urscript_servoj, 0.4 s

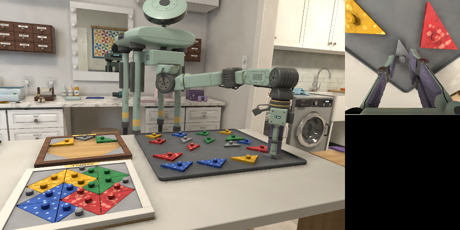R joints -39 98 94 61 81 91 124, 873 95 38, 0 0 -100, -57 82 0, 26. Torso joints 605. Base. Camera 1373 -589 293, -86 47 -19, 47 88 4
servoj([-0.6782, 1.7175, 1.6383, 1.0593, 1.4070, 1.5854, 2.1575])
rq_move(200)
set_torso([0.605])
set_base([0.000, 0.000, 0.0000])

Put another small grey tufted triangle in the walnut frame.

servoj([-0.6777, 1.7138, 1.6405, 1.0596, 1.4095, 1.5811, 2.1569])
rq_move(255)
